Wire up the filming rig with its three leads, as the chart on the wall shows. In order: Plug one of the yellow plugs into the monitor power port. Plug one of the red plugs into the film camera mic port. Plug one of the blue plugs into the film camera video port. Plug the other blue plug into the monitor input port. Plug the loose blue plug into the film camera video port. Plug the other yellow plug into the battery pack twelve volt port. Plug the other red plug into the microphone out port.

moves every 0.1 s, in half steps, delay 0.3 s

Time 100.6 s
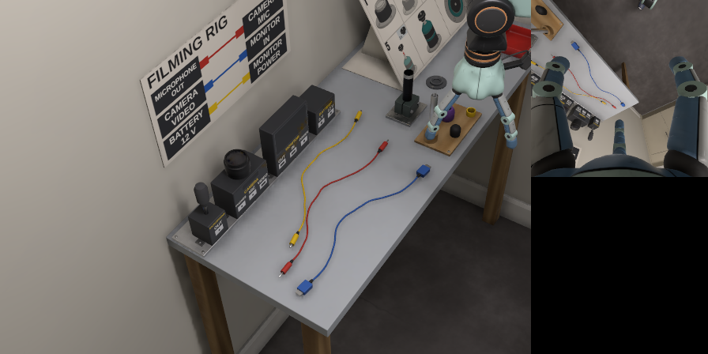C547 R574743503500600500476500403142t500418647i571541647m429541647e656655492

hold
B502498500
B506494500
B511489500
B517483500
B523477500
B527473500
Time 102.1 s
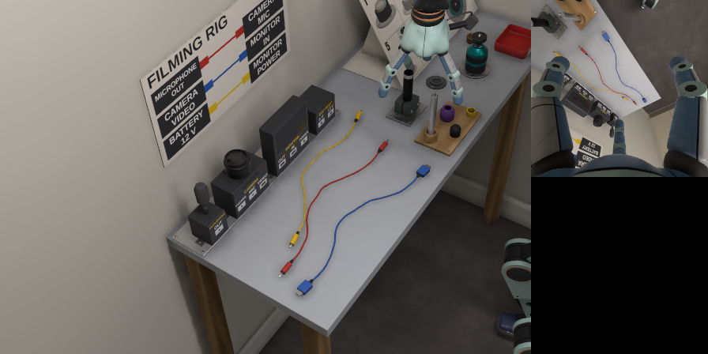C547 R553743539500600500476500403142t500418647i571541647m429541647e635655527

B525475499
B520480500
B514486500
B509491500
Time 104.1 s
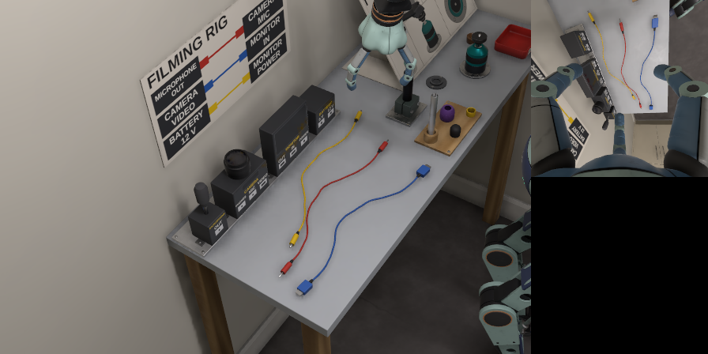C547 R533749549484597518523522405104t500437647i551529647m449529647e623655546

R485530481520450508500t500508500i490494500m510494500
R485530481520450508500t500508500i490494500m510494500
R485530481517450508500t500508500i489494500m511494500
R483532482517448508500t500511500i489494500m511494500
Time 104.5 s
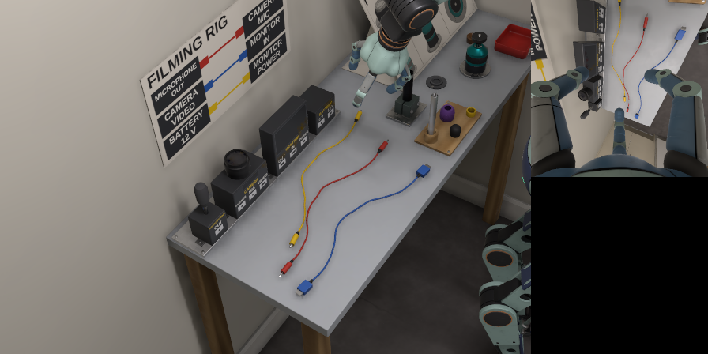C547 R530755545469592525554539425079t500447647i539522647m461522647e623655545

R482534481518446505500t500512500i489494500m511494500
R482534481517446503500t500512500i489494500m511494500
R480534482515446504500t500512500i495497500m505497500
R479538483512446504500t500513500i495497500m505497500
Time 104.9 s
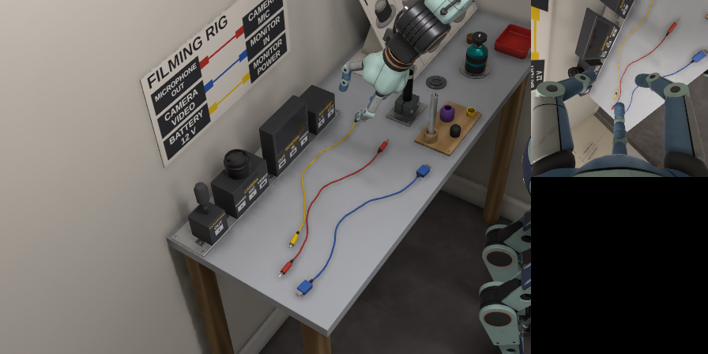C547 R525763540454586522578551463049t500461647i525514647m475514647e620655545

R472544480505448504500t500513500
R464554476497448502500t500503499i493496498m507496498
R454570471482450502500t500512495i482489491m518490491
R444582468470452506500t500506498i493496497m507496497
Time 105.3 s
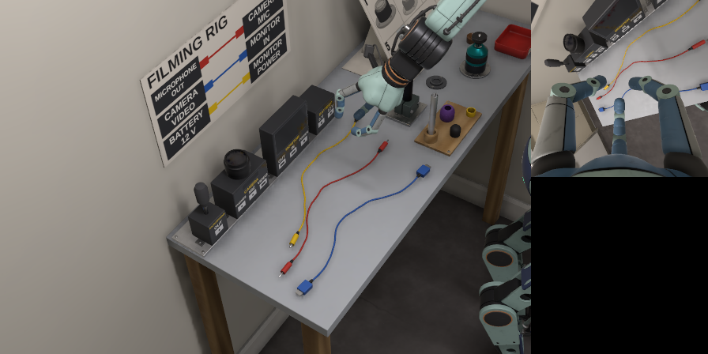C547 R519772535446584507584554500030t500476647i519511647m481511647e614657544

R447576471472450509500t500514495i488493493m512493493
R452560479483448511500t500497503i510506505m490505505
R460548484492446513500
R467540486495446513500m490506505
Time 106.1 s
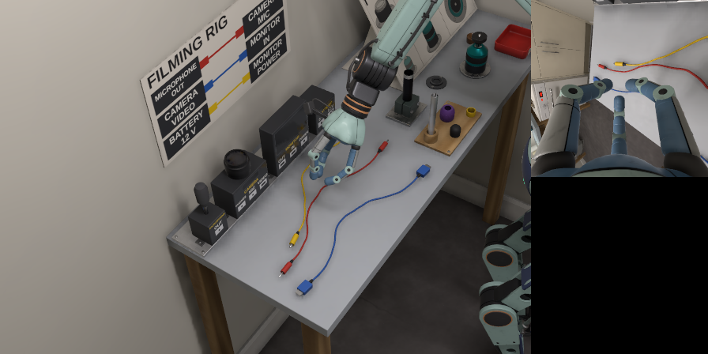C547 R501798523456574450556567550024t500479647i517510647m483510647e580678551

R464548479498468508500
R471540479498486504500
R485522486499496503500
hold
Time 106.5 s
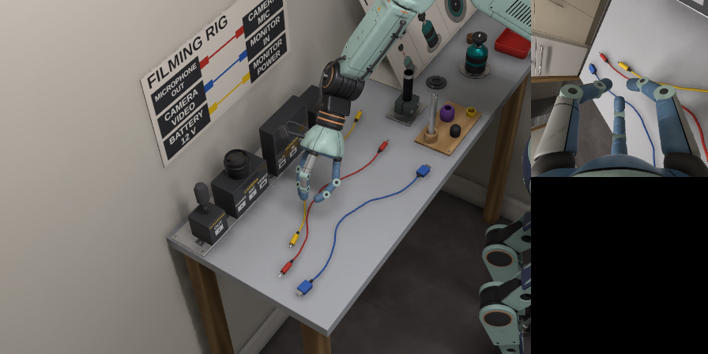C547 R494808518468571437532570563025t500479647i518510647m483510647e567693554

R500500500
hold
R496506498500500500500
R484528484500494500500
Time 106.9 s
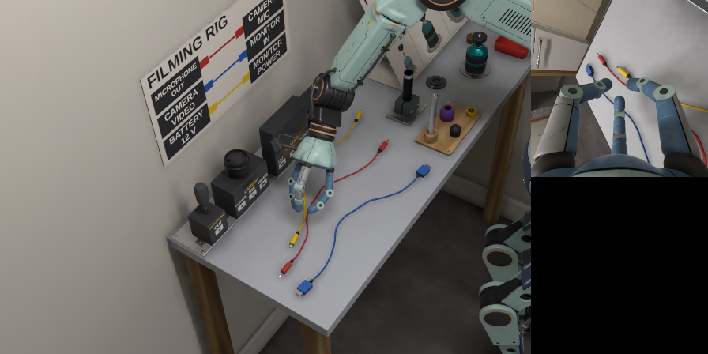C547 R493810517468571437531571563025t500479647i518510647m483510647e565696553

R473550470500490500500t500502500i499499500m501500500
R474552465t500508497i490495496m509495496
R483538468500498500500t500503500i497499500m502499500
R492526477t500509496i488493494m512493494
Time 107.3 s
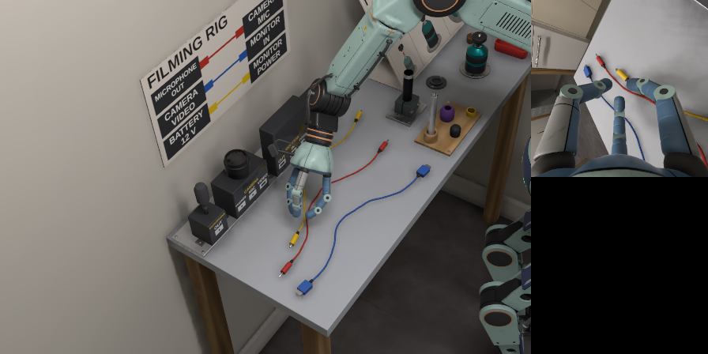C547 R489817512472571435529571565024t500480647i517510647m483510647e561703552

R494522487t500502501i499499501m501500501
R497514495t500503501i498499501m501499501
R499506498i504504503m496504503
Rt500501499i498501499m502501500
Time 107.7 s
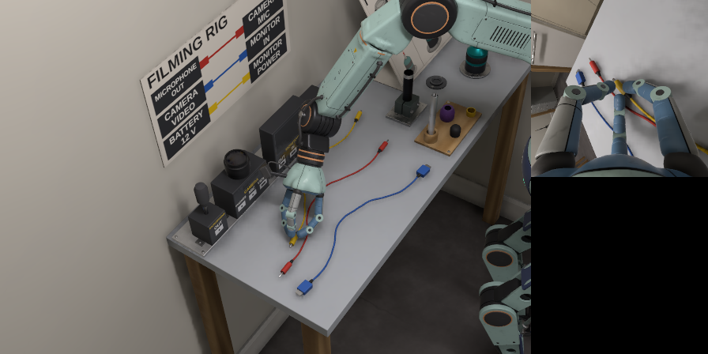C547 R487823508472571435528571565007t500488644i510504644m490505644e557710549

R500504500t500513493i483492490m517492490
Rt500522486i471485479m529485479
Rt500525483i466483471m534483471
R500504500t500520485i468486473m532486473
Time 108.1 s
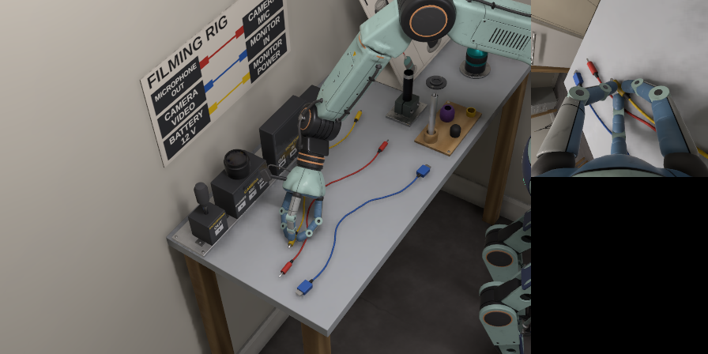C547 R487824508472571435528571565004t500493643i510503644m489503645e557710549

Rt500519486
Rt500519487
R499502498
R499490498
R500474500
R500460500
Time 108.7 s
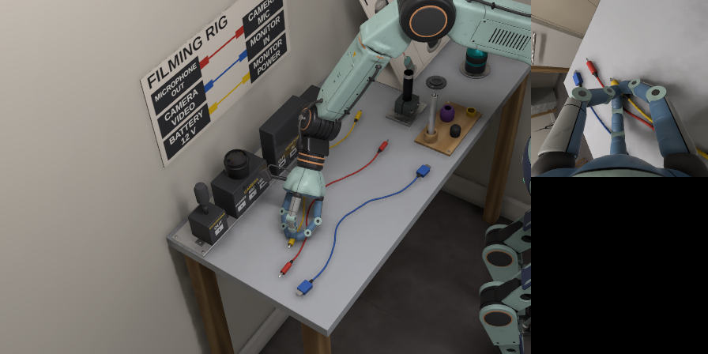C547 R487823508472571435528571565000t500496642i509502644m490502644e557710549

R500456500t500517488i469486474m531486474
R500472500t500516489i470486475m530487475
R500490500t500515489m530487476
Ri471486476
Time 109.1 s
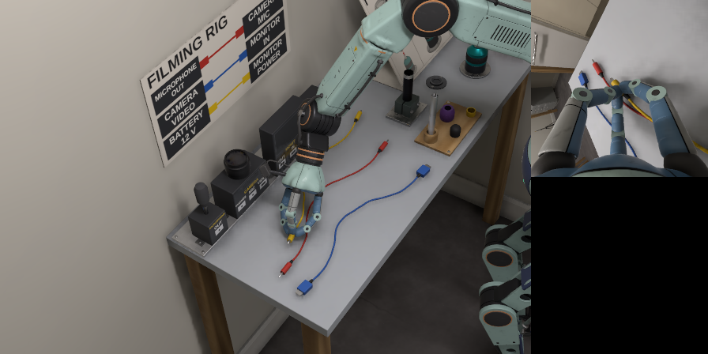C547 R487817508472571435528571565000t500497641i509502644m490502644e560705549

Rt500515490m529487477
hold
Ri471487477
Rt500514490
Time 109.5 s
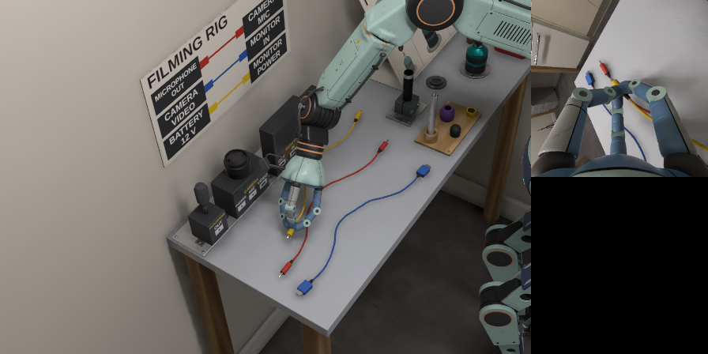C547 R487815508472571435528571565000t500497641i509502644m490502644e560704549

R501498502i472487478m528488478
R501480512502504499500t500513491i473488479m527488479
R501462523504510499500
R504460538513526494500
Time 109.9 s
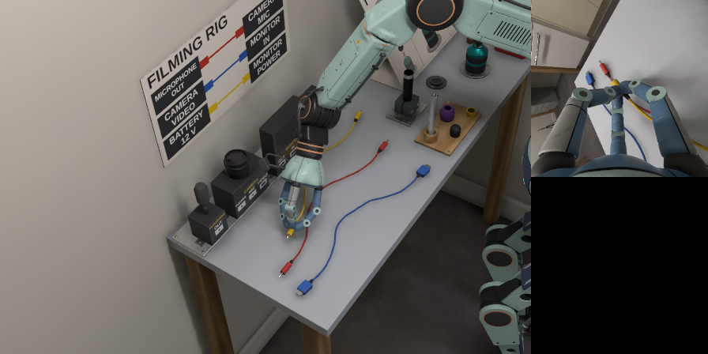C547 R487815508472571435528571565000t500497642i509502644m490502644e560704549

R508468550520542484500
R509476557522550483500
R512484557522554485500
R515492555518554488500
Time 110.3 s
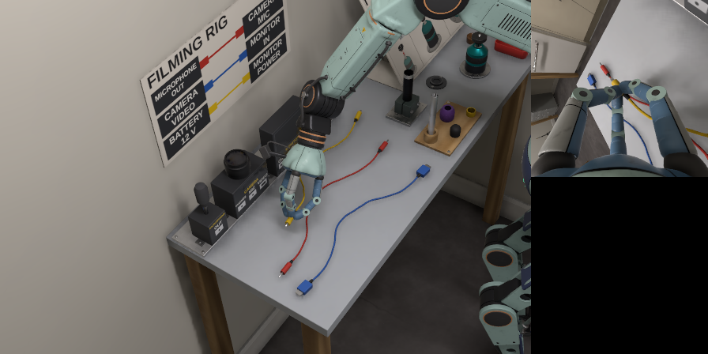C547 R487808514466576444540565564000t500497642i509502644m490502644e566693549

R518496551514556493500
R520500551511560495500
R521502549508560497500
R521506546503558501500
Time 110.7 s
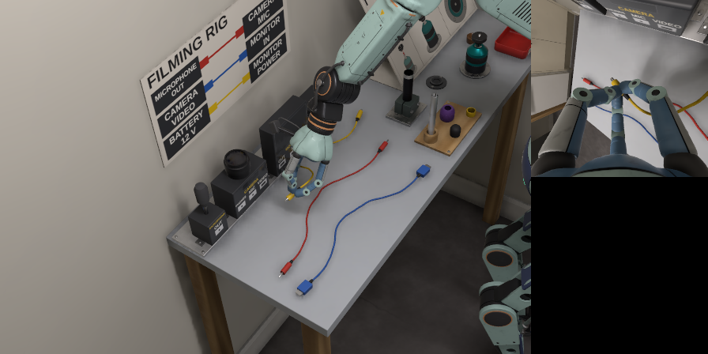C547 R490805529456586475572551546000t500496642i509502644m490502644e573684547

R523508545502558503500
R529512546502560506500
R529514546502558511500
R531516549506558515500
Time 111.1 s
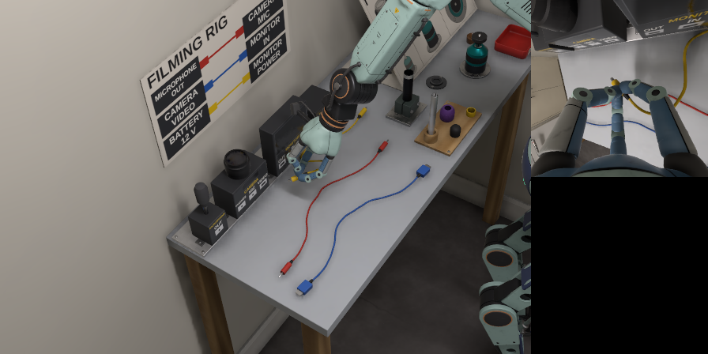C547 R493805539450586495585550516000t500496642i509502644m490501644e576681545

R536520553506556520500
R540528560507554524500
R539532561506548527500
R524534556505536521500
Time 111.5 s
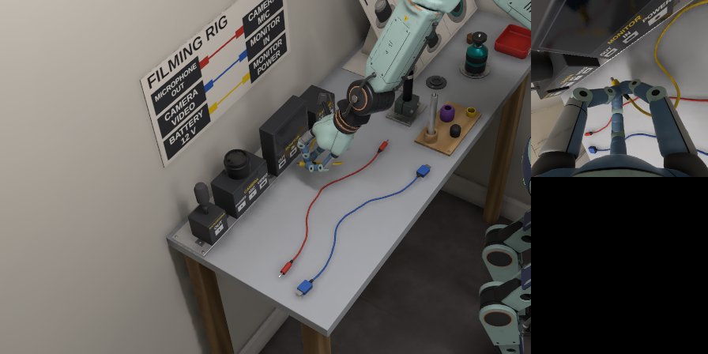C547 R500808552444580523576560476000t500496642i509502644m490501644e576682543

R505530547504522509500
R499520530
R500508510500502500500
hold
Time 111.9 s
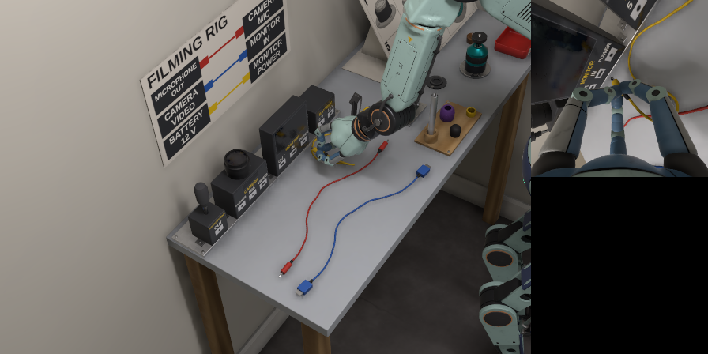C547 R505814563442571539559570460000t500497642i509502644m490501644e570688544

Rm527489480
hold
hold
hold
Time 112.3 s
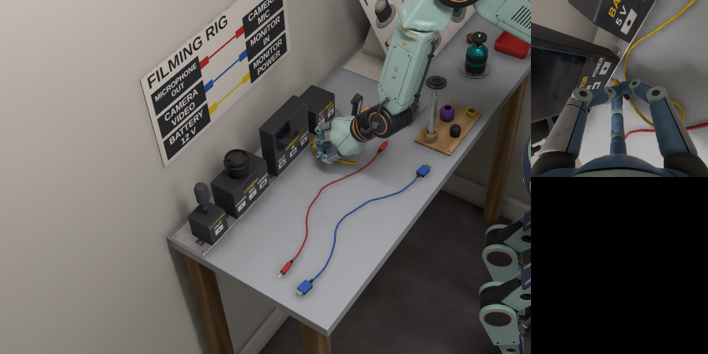C547 R505816566443571541557571459000t500497642i509503644m490501644e569689544

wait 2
Ri474488480
hold
R496500505500498500500
R488500518500492500500t500512492
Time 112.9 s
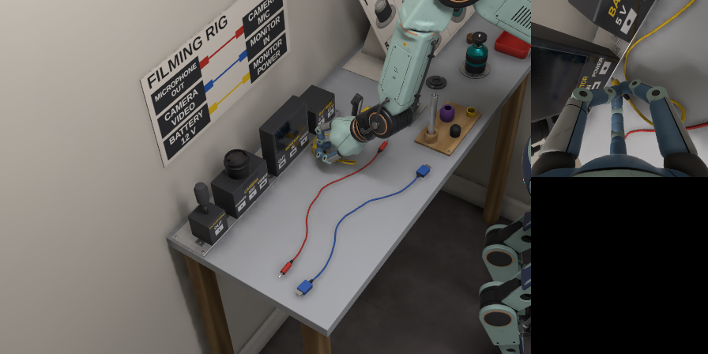C547 R505816566443571541557571459000t500497642i509503644m490501644e569689544

R482502524500488500500
R483500518
R486500512m526490481
R488500508
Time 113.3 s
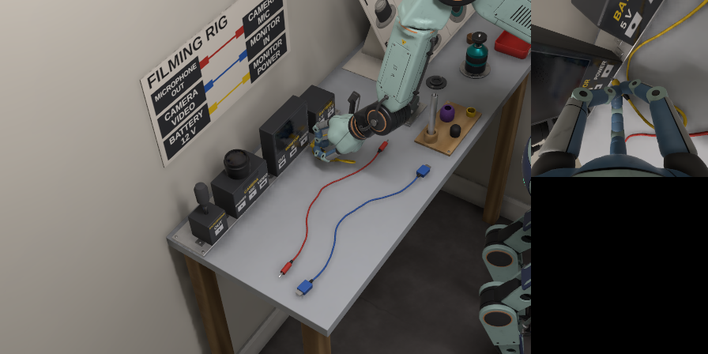C547 R503816569441571538560571462000t500497642i509503644m490501644e569690547

R488500508
R493500507501500502500
hold
R495500503
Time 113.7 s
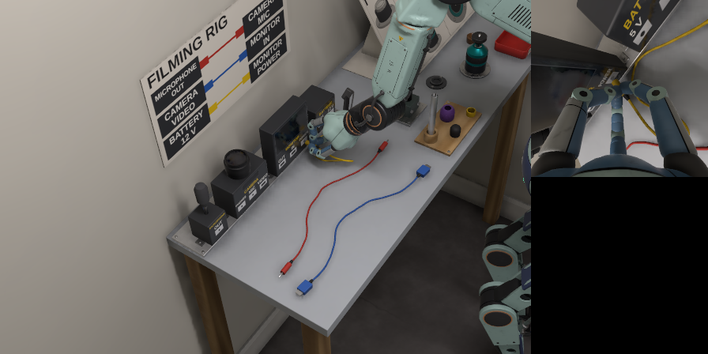C547 R500816571440571538560570462000t500497641i509503645m490501644e569690549

hold
Ri475487481
R494500506m526490481
R491500508
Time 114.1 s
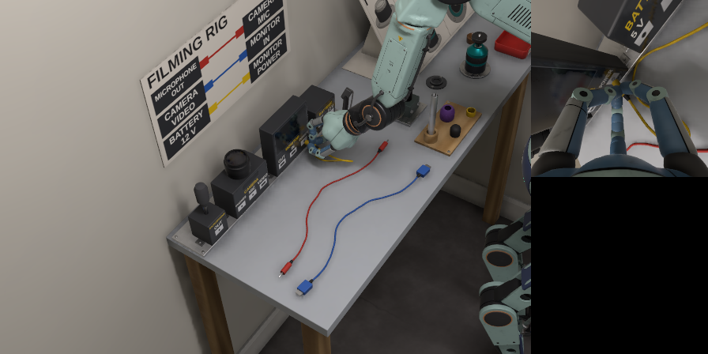C547 R500816571440571538560571462000t500497641i509503645m490501645e569690549

R490498510
R488498511t500511493
Rt500510493
Ri476487482m525490482
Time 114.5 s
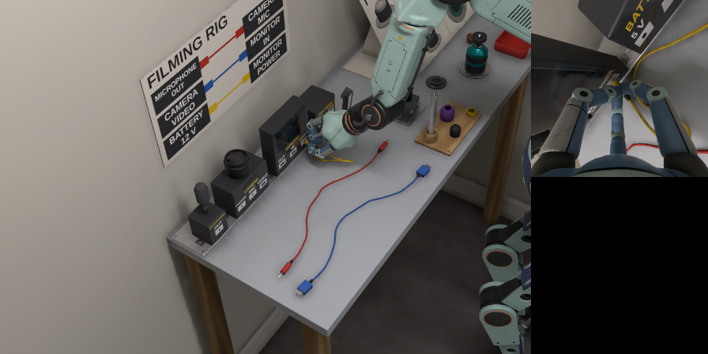C547 R500816571440571538560571462000t500498641i509504645m489502645e569690549

hold
Rt500509494
R493500504t500508495i478488484m523490484
R497500502t500500499i487494491m514496491
R498502501503502505500t500489504i501502499m500504499
R500506500510504515500t500484505i508506502m493508502
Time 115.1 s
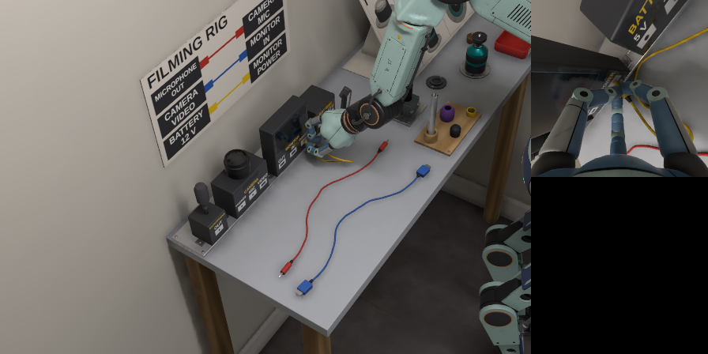C547 R499816571440571538560571462000t500498641i509504645m489502645e568690549

R503508498517506522500i509507503m493509503
R504510495518506524500t500491502i510507503m492509503
R504510495518506526500i504503501m496505501
R504510495518506526500i501500500m499501500
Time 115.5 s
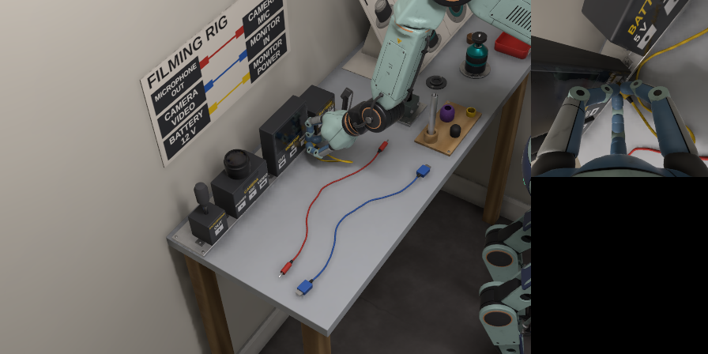C547 R499816572436564542554576465012t500486645i512507645m486505645e566694547

R504508495516504523500m501499500
R502504496508502512500
Rm501499500
hold
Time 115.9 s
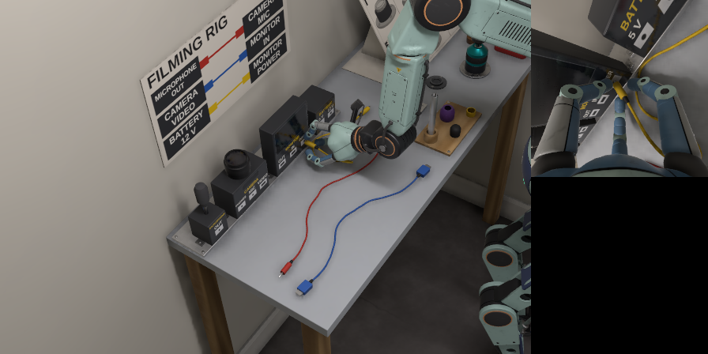C547 R500818571428546552537589473026t500480646i518511647m481512647e560705542

Rt500504501i495497500m505497500
Rt500504500
Rt500505500m505497500
Rt500506500i495497500m505497500
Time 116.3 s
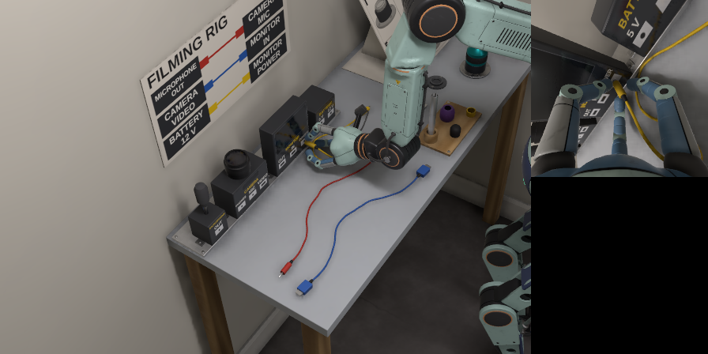C547 R500818571427542553534591475023t500480647i517510647m483510647e559706542

hold
Rt500502499i496498498m505497498
Rt500508495i488493492m513492492
Rt500514491i481489486m520488485
